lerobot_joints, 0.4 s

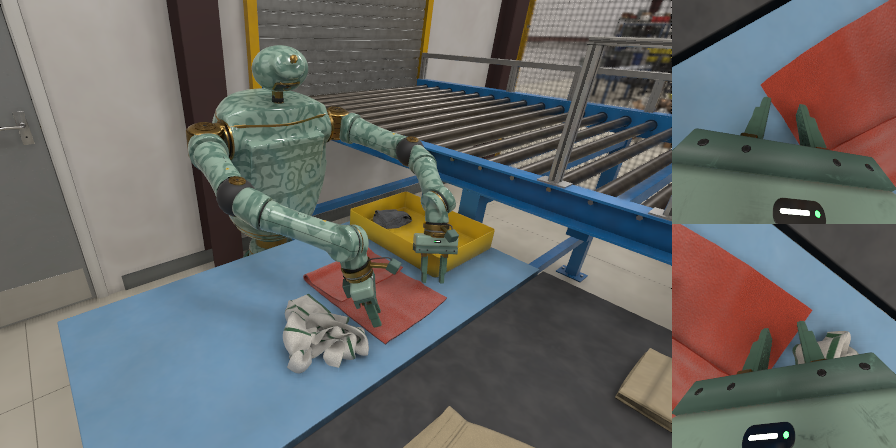R joints 92 15 -93 48 -106 70 -36, 698 -107 47, 25 27 -93, 75 -67 1, 37. L joints 93 19 -96 57 -110 70 -22, 684 121 50, 26 -21 -94, -64 -77 0, 37. Torso joints 263. Base. Camera 1179 -631 655, -69 56 -46, 62 78 3
{"right_j1.pos": 91.8, "right_j2.pos": 15.0, "right_j3.pos": -93.1, "right_j4.pos": 47.7, "right_j5.pos": -106.2, "right_j6.pos": 69.6, "right_j7.pos": -36.3, "right_grip.pos": 33, "left_j1.pos": 93.4, "left_j2.pos": 19.1, "left_j3.pos": -95.7, "left_j4.pos": 56.6, "left_j5.pos": -110.1, "left_j6.pos": 70.3, "left_j7.pos": -21.6, "left_grip.pos": 33, "t1.pos": 263.3, "forward.pos": 0.0, "left.pos": 0.0, "turn_left.pos": 0.0}

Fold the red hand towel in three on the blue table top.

{"right_j1.pos": 91.8, "right_j2.pos": 15.1, "right_j3.pos": -93.1, "right_j4.pos": 47.9, "right_j5.pos": -106.3, "right_j6.pos": 69.6, "right_j7.pos": -36.2, "right_grip.pos": 33, "left_j1.pos": 93.5, "left_j2.pos": 19.2, "left_j3.pos": -95.7, "left_j4.pos": 56.7, "left_j5.pos": -110.1, "left_j6.pos": 70.3, "left_j7.pos": -21.5, "left_grip.pos": 33, "t1.pos": 263.3, "forward.pos": 26.5, "left.pos": 0.0, "turn_left.pos": 0.0}
